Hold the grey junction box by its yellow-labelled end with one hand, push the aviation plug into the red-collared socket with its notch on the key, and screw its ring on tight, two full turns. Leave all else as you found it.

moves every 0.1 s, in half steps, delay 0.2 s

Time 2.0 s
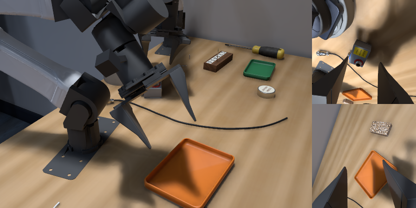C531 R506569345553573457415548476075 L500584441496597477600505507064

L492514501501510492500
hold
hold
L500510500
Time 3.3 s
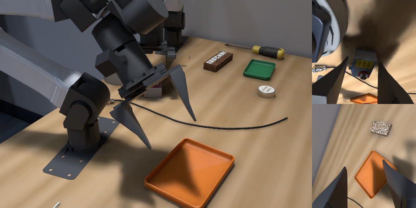C531 R506569345553573457415548476075 L499594439503597474600497502064

L508514501
hold
hold
L508512503502498498460
L508512503502498498460
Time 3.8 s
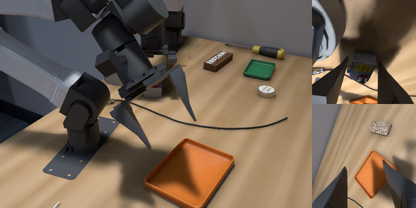C531 R506569345553573457415548476075 L500595439503597474600497503064

L506510501502498498460
L506510501502498496490
L513508495500502498490
L522502484500510500490
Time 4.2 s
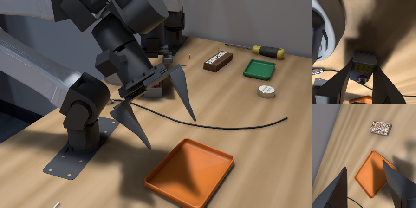C531 R506569345553573457415548476075 L500596439503597474600497503045

L537500478500520500500
L555500476502530500500
L565500475502534500500
L569500471502534500500
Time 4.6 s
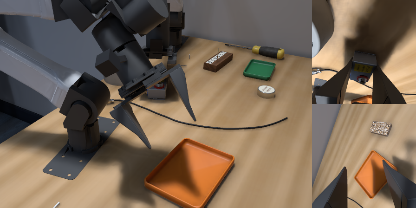C531 R506569345553573457415548476075 L506596437500597475600498491044

L568498469502534500500
L568498469502536500500
L568498467502536500500
L568498467502536500500
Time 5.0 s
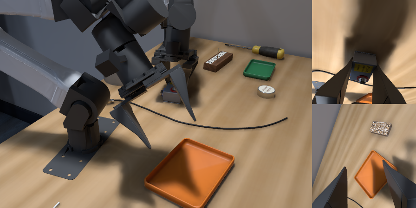C531 R506569345553573457415548476075 L518596431494597477594498467044

L566498465500534502500
L566500467500534502500
L568500465500536502500
L568502465500536502500
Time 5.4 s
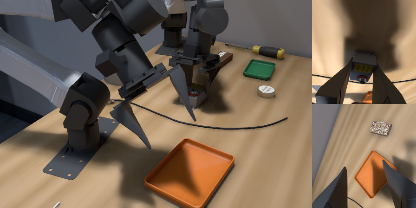C531 R506569345553573457415548476075 L531596426489597480584498446044

L568502465502536502500
L566502467502536502500
L566502469502536502500
L563504472500534502500
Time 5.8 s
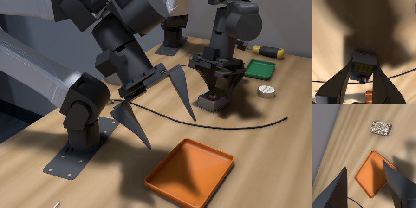C531 R506569345553573457415548476075 L544596419485598484568499427044

L555504474500528502500
L540504482500520502500
L523506488502512502500
L513506495
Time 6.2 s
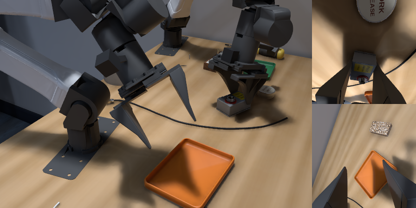C531 R506569345553573457415548476075 L554596414481597487553499415044

hold
hold
R500500500500500500461 L504506496500500500526
hold
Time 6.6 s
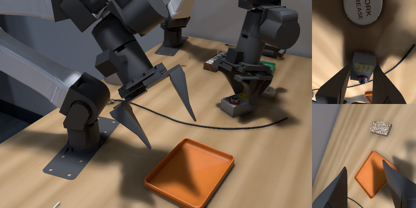C531 R506569345553573457415548476075 L554596414481598488551500414044

L506506499
hold
hold
hold
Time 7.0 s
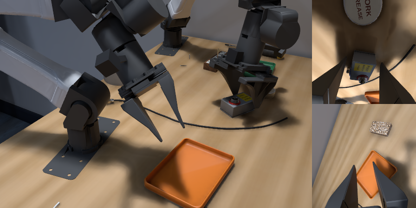C531 R506569345553573457415548476036 L555596414481598488551500414070

R501502510508502501500 L502502496498502504500
R505508527524504503500 L500492496491502511500
R509512551542510506500 L500486496484502520500
R508514575557518510500 L502484500479500528500
R503516591565526517500 L500486504478500534500
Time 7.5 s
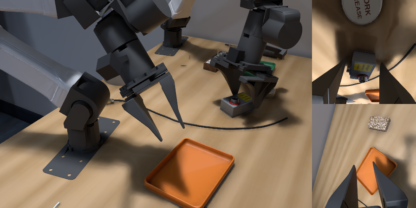C531 R507571351549581469413549490036 L554596414472595484551500414070

R492518596562532527500 L497492506480500536500
R481518603557538536500 L497494506480502538500
R469520603546544543500 L499496506480502538500
R457520606535548548500 L502500504478500538500
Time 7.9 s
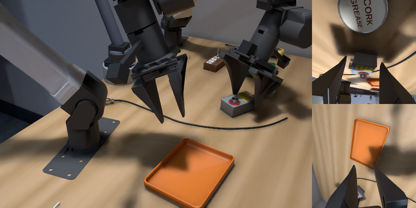C531 R506574367533594493409534522036 L554595415453584474550502414070

R446522609523552553500 L502506500478500536500
R438520608510554555500 L502512500483500530500
R430522607498556556500 L500516504491500525500
R423524604484556553500 L500512504496500518500
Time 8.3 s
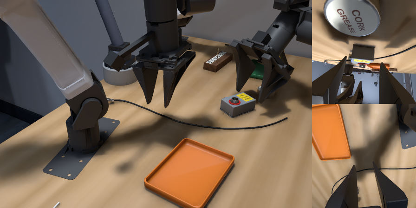C531 R497579388500600504417498556036 L555593414437568462550498413070

R417524600473554547500
R414522595463552542500
R414520590458548538500
R426516577461538530500 L504502498
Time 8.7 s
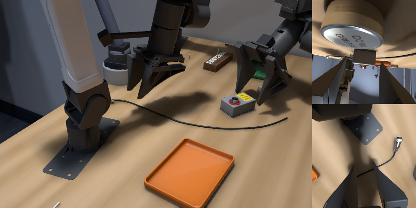C531 R480585410466594494451488586036 L554595415432563462549501413070

R446512555468526521500
R467504531479516512500
R482500514487508507500
hold
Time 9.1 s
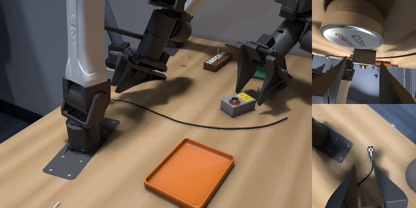C531 R472588419455588485466499594036 L554595415432563462549501413070

hold
hold
R490506503497502506500
R481516504495502512500
R475528505494500515500
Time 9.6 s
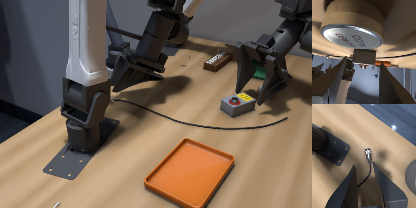C531 R471588419454587484467500594036 L554595415432563462549501413070

R473536505494500519500
R477538506494500519500
R481536504494502517500
R487530505495502512500
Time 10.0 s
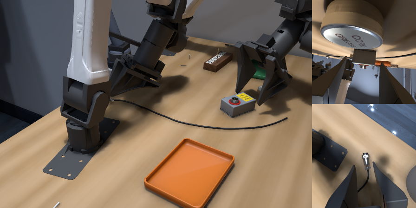C531 R467594420444581481467500594036 L554595415432563462549501413070

R492522503
R494514501
hold
hold
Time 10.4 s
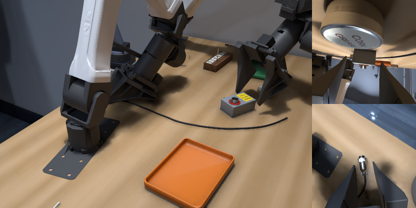C531 R466597421441578479468501595036 L554595415432563462549501413070

R496506502500502502464 L502502498498500502460
L502502498498500502460
L502502500500498502460
L502502500500498502490
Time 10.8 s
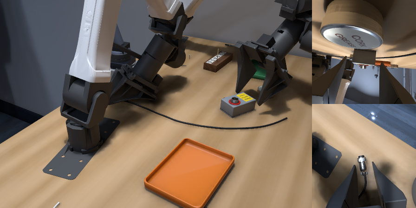C531 R466597421441578479468501595015 L554595414432563462549500413053

R496506502 L502502500500500502490
R503494492496502496500 L502502500500500502490
R514476477493504487500
R536456464487508472500
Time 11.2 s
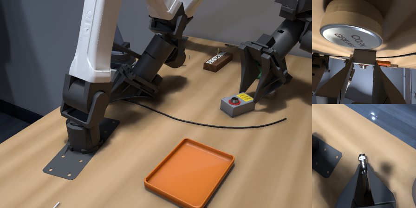C531 R466597420441578479468502595014 L554595415432563462549501413044

R559440458480516458500
R575436460475520447500
R586438465472524441500
R590446467472526439500
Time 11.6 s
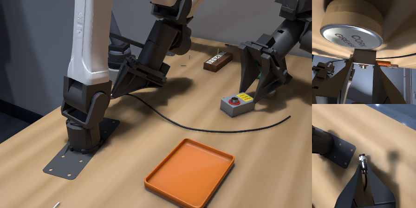C531 R478587412464589472481523595014 L554595415432563462549500413044

R590452467474528437500
R593458472481530436500
R597462480485530434500
R596464486487530432500
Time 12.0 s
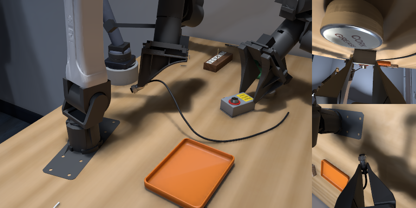C531 R494580408491592462507539592014 L554595415432563462549500413044

R594466488489532432500
R598472490491532433500
R601480493491530435500
R600486502493528433500
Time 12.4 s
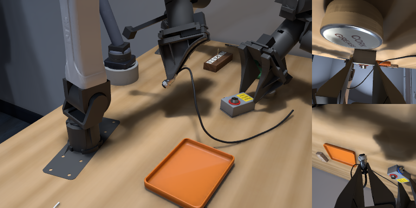C531 R511575405521585451542537583014 L554595415432563462549500413044

R601492515495528433500
R598500522497524435500
R596506526499522438500
R577510528501516450500
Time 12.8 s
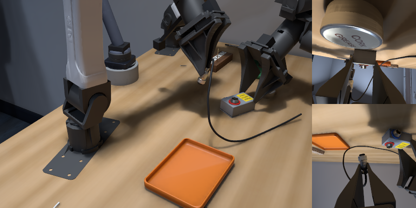C531 R529574406544568442568517571014 L554595415432563462549500413044

R553512528502510466500
R532508521502506480500
hold
R511498509
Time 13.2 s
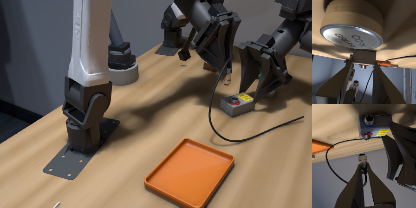C531 R539577409554557437576500565014 L554595415432563462549500413044

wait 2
R508506503500500498500
R509516495500502502500
R511522493
R513528489500502504500
